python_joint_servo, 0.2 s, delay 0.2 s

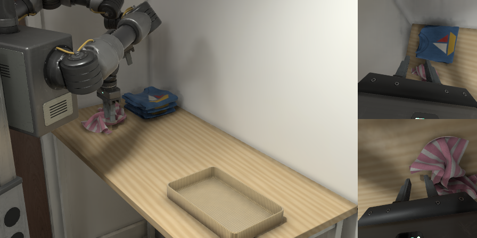R joints 103 -4 -123 96 -55 10 33, 473 -9 64, 0 0 -100, 40 92 0, 34. L joints 112 -5 -114 72 -75 -1 138, 669 46 240, 47 16 -87, -37 -86 -36, 39. Torso joints 743. Base. Camera -939 -1204 867, 78 48 -41, 53 -85 0
right.servo_j([1.797, -0.072, -2.152, 1.677, -0.955, 0.167, 0.570])
right.gripper.move(0.034)
left.servo_j([1.950, -0.079, -1.987, 1.251, -1.302, -0.026, 2.412])
left.gripper.move(0.039)
torso.move(0.743)
base.move(0.000, 0.000, 0.000)

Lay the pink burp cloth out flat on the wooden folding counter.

right.servo_j([1.768, -0.078, -2.164, 1.661, -0.948, 0.146, 0.563])
left.servo_j([1.949, -0.079, -1.987, 1.249, -1.302, -0.026, 2.411])
